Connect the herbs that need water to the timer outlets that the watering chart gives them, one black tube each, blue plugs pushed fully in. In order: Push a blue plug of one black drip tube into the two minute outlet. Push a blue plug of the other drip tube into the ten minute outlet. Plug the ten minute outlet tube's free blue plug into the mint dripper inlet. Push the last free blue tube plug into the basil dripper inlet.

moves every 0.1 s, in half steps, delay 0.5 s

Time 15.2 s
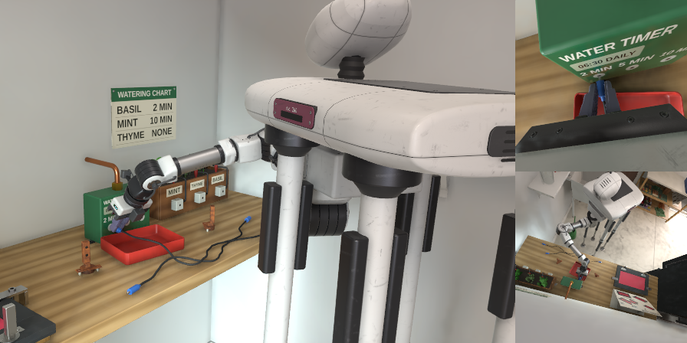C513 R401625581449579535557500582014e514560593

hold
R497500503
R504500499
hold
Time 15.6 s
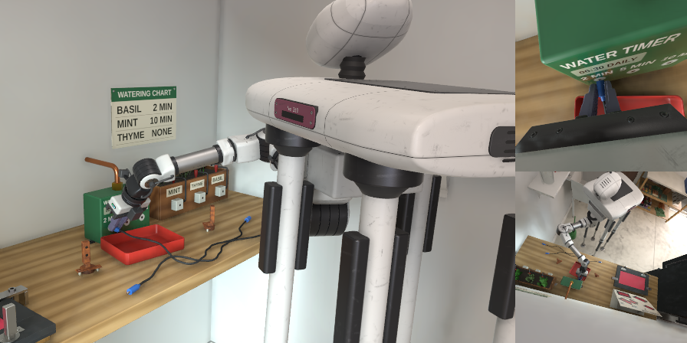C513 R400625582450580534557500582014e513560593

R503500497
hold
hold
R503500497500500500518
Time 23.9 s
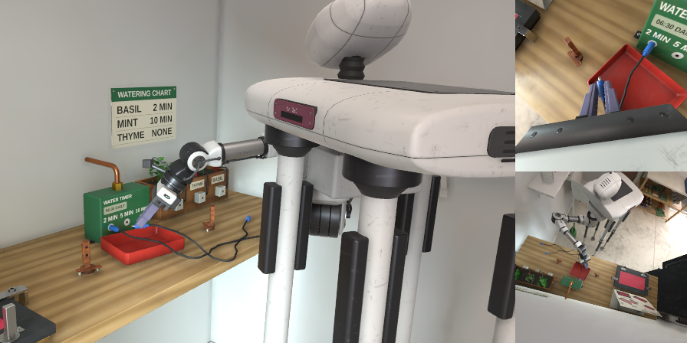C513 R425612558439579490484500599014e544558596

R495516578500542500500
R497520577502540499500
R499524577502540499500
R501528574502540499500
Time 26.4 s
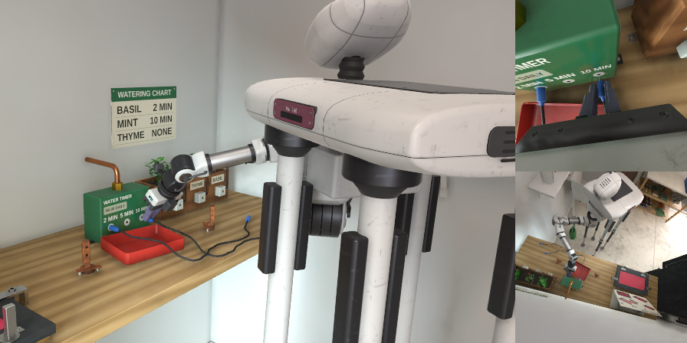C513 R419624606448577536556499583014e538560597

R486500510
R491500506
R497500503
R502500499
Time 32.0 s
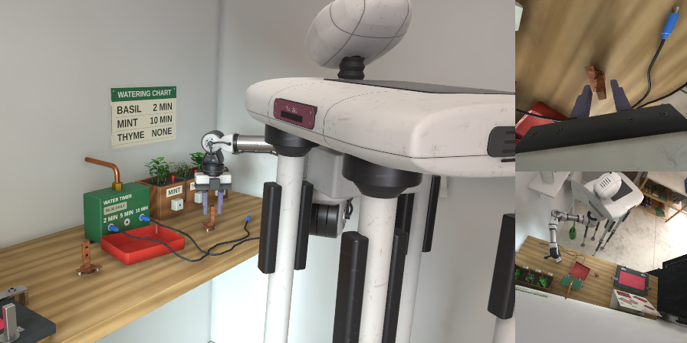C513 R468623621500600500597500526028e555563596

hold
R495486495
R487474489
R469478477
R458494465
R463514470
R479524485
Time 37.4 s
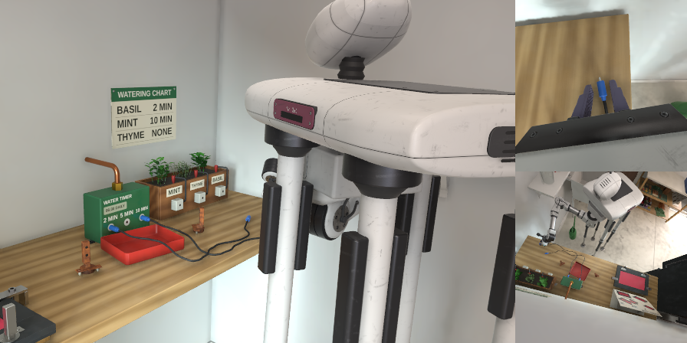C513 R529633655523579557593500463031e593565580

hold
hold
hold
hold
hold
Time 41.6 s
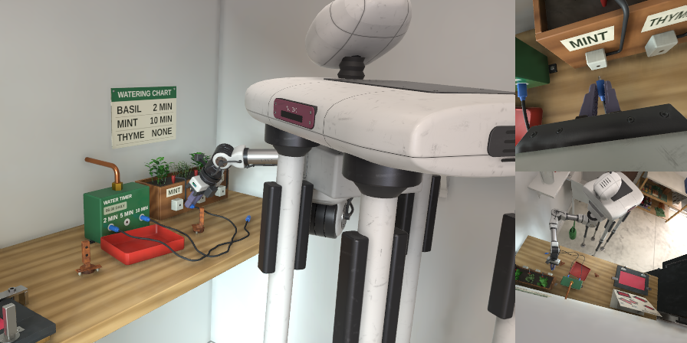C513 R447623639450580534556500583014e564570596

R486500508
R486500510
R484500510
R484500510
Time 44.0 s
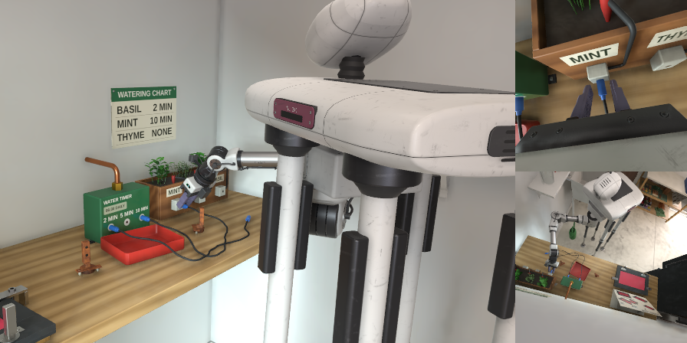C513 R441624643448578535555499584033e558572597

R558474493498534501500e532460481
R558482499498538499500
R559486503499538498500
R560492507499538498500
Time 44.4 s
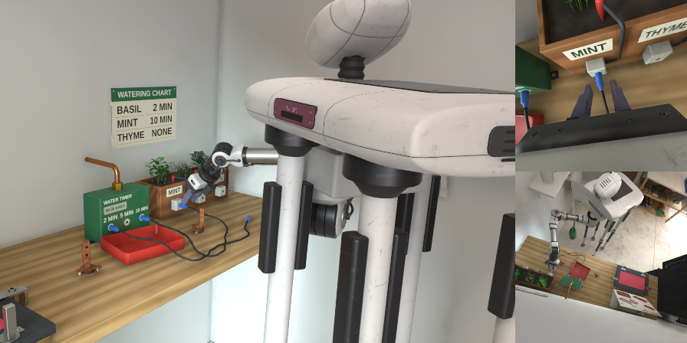C513 R447620640449578537558499581038e563570596

R562496509500538500500
R561500511500538500500
R562504515499538498500
R560506515499538498500
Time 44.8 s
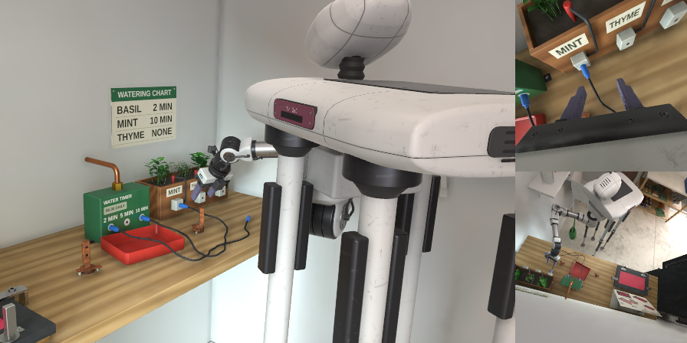C513 R458614639459578547575500566057e570562592

R562508515498538499500
R562508515500538500500
R562510515500538500500
R559512512499538498500
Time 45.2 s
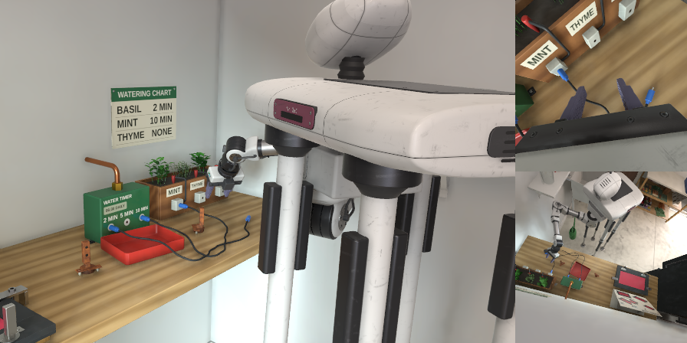C513 R471614641473578556590500543057e574558589

R559514512499536498500
R554520509500532500500
R547526506500526500500
R528520503
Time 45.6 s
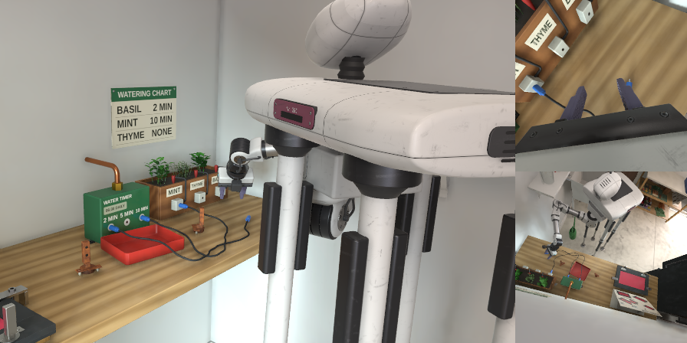C513 R483615644489579561598500518057e577556587

R511508501
hold
hold
hold
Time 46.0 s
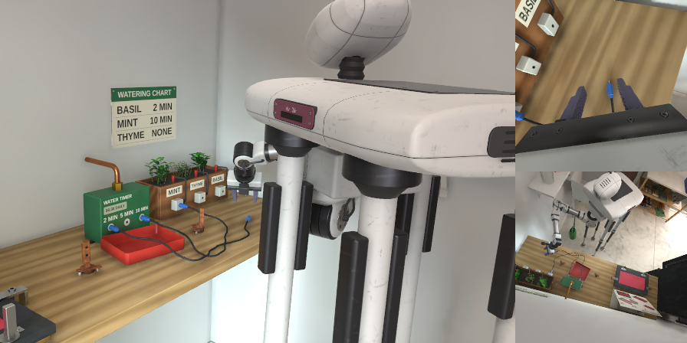C513 R495619646503579561600501494057e579556587

R500514500500502500474
R500530500
R498546501
R498554501
R500550500
R500540500
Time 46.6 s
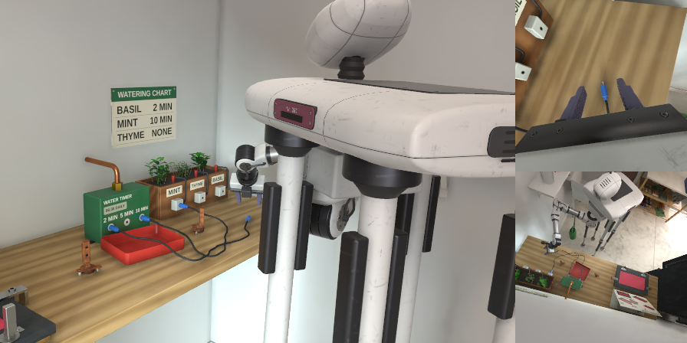C513 R497620646506579561600500490057e580557586

R500522500
hold
hold
R499500498500500500470
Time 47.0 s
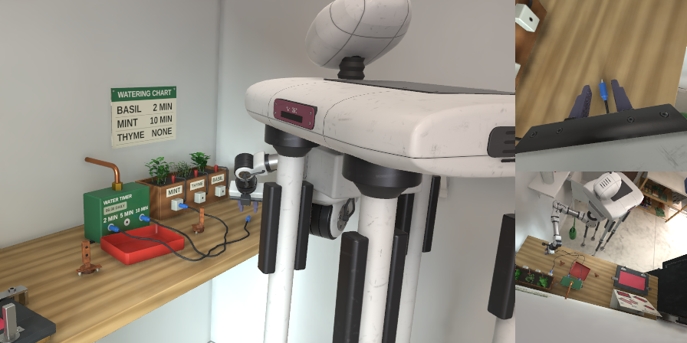C513 R497628646506579561599500489030e579561588

hold
hold
hold
hold
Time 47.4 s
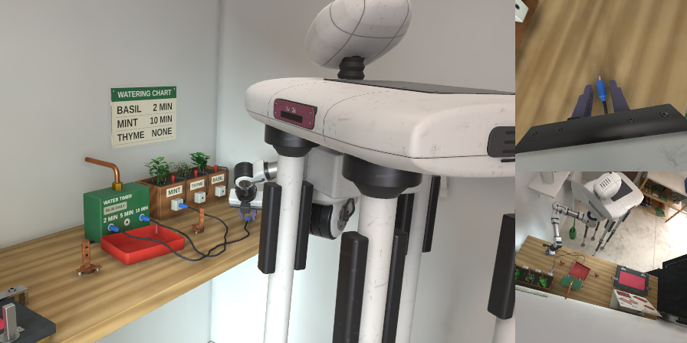C513 R497634647506579561599500489031e578565589

hold
hold
hold
R499480502e497482497
R499458504500496500500
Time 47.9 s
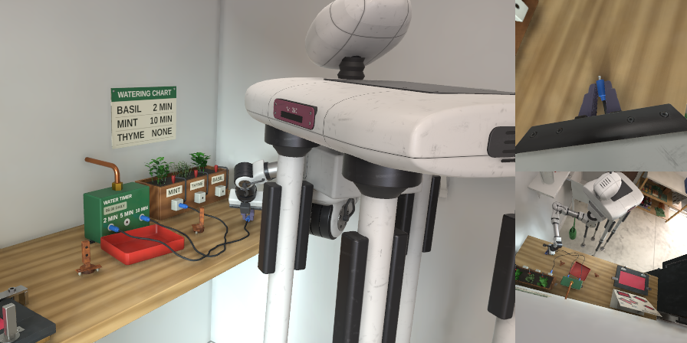C513 R497634646506579561599500489014e578565589

R498428507500488500500
R496410507498478501500
R494392508498470501500
R492384510500466500500e534470471
R493382514500466500500e532494479
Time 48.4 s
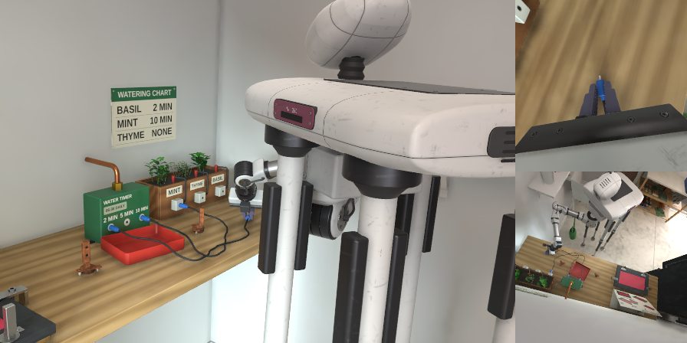C513 R497632647506579561599500490014e578564589

R491384521500466500500e521496486
R489390536500466500500
R485398554500466500500
R481426577501464502500
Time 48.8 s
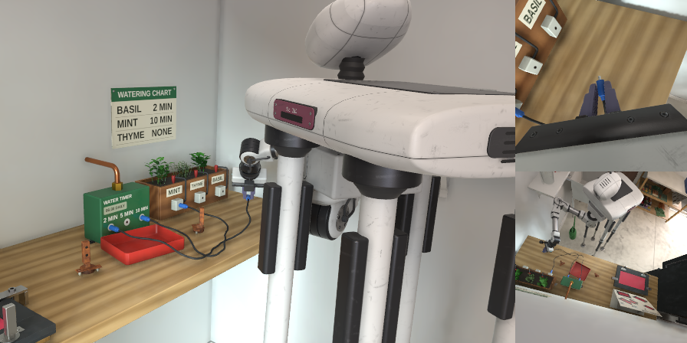C513 R496613648496579561600500506014e582555584

R477456595501464502500
R475498604500466500500
R472532600502466499500
R473570586502466499500
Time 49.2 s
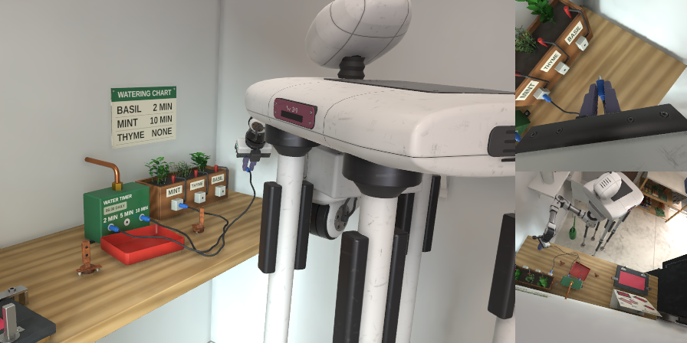C513 R494589653482579558596500530014e586552581

R472592567502464501500
R473608546502464501500
R475614531500466500500
R478610520500468500500
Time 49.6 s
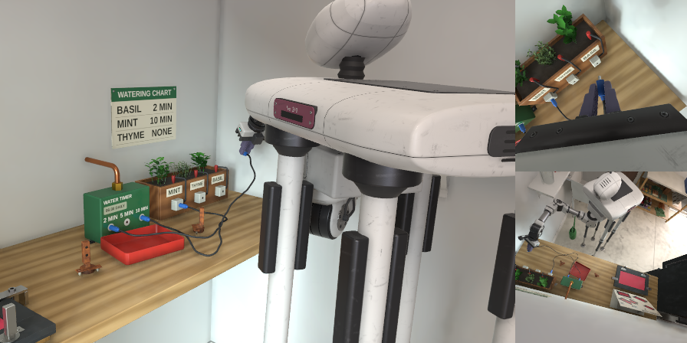C513 R490583672469580551586500552014e579556586

R479600516500472500500
R485582512502480499500
R488562509500490500500
R495534503500496500500
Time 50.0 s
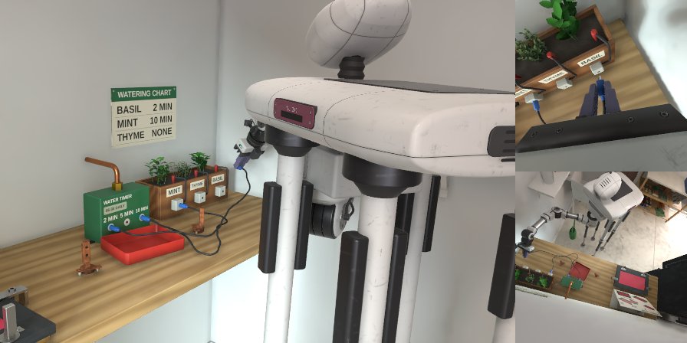C513 R484601685456579542570500571014e571570593

R498514501
hold
hold
hold
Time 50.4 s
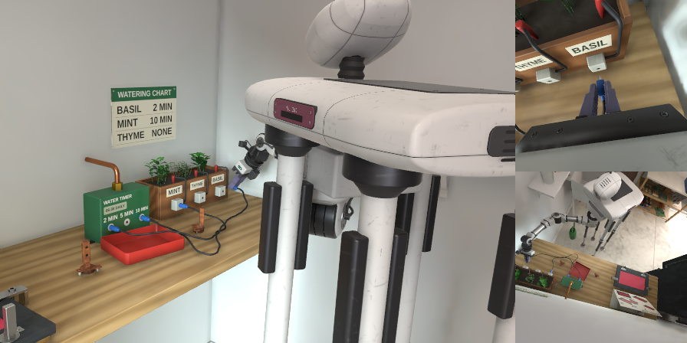C513 R481620688450579535557500582014e565583596

hold
R491502506502498501500
R482506511503498503500
R478508512
R480506511501498502500
R484502510
R486502510
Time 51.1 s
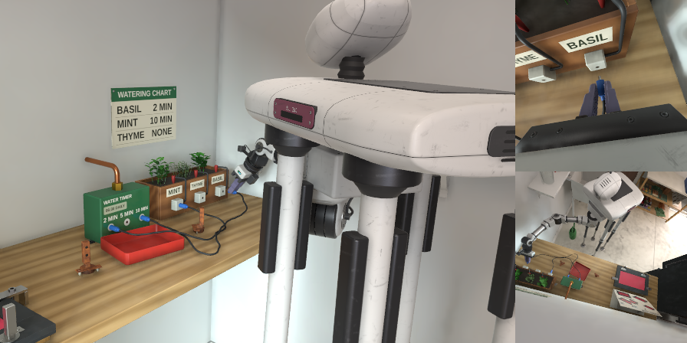C513 R480623688450579534556500583014e564585596

R486500510
R484498510
R484498510
R484498510
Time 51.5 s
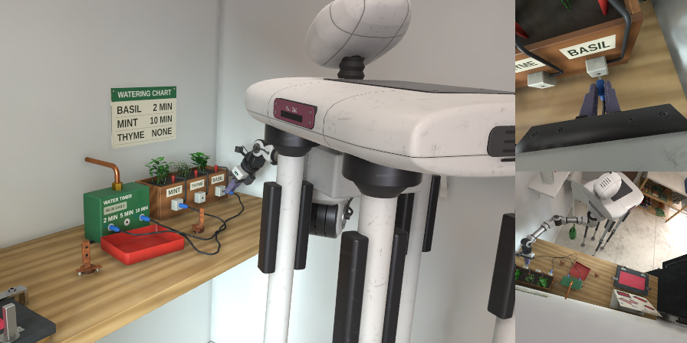C513 R476624691448578534555500583014e560586597

R484498510
hold
R497498503
R501498498
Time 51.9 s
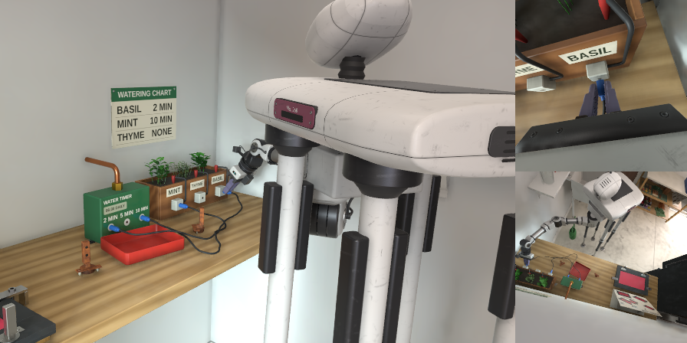C513 R475624692448579533555501584014e556586598

R503498497
hold
hold
R501498498500500500519
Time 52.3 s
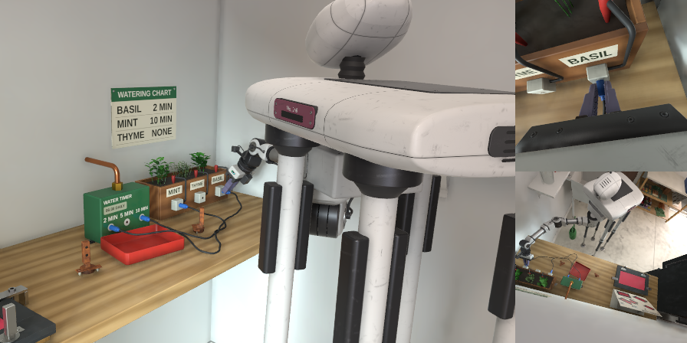C513 R474624692449579533555501584014e555586598

hold
hold
hold
hold
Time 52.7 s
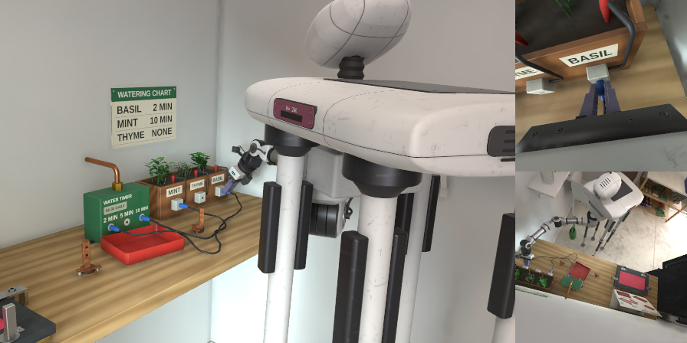C513 R474624692448578534555500584014e557586598

hold
R500498500
R507488496
R516476490500500500524
R528458482
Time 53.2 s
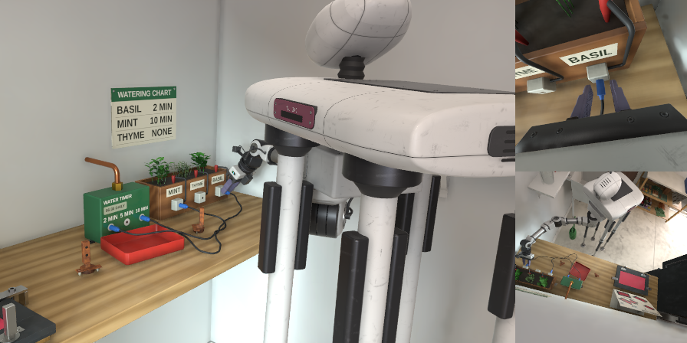C513 R474624692448578535555500583033e557586598

R537444476
R546430469
R549424467
R550424468
R546430469
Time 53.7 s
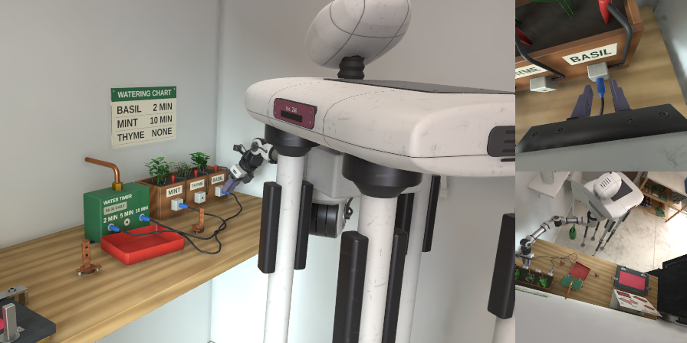C513 R476622691448578534555500584033e559585598

R539442475
R530456480
R516474490
hold
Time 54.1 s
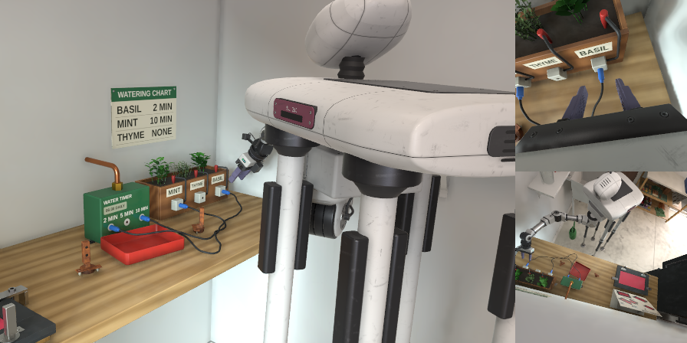C513 R484609685448578535555500583057e570579594

R500500500
hold
hold
hold
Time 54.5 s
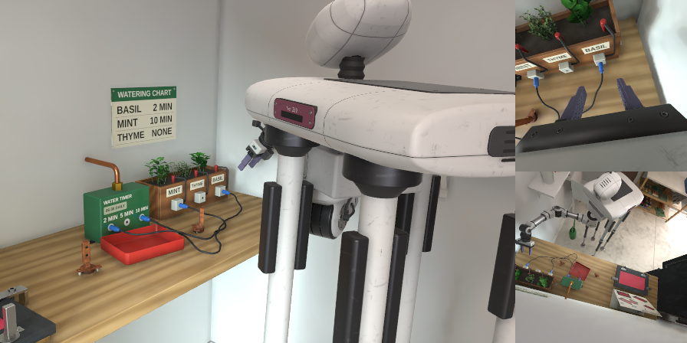C513 R492597680448578535555500583057e578574591

hold
hold
hold
hold
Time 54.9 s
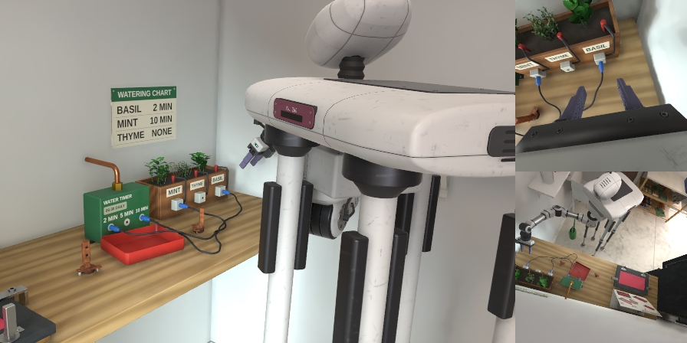C513 R493595680448578534555500584057e578573591

hold
hold
hold
hold
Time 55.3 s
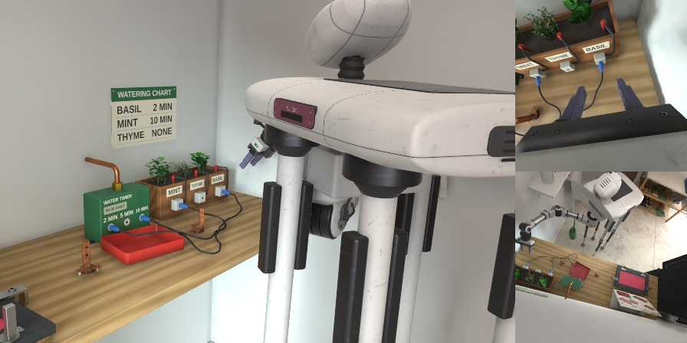C513 R493595679448578534555500584057e578573591

hold
hold
hold
hold
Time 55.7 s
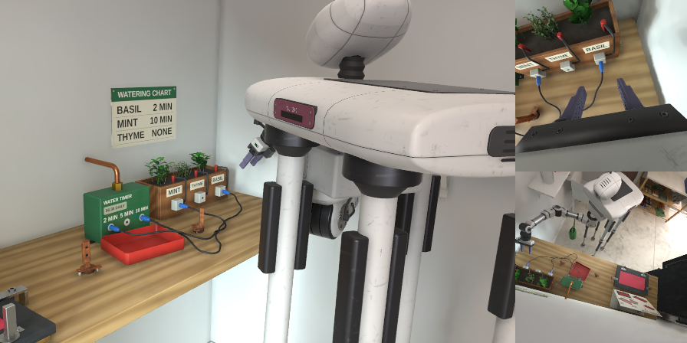C513 R493595679448578534555500584057e578573591

done
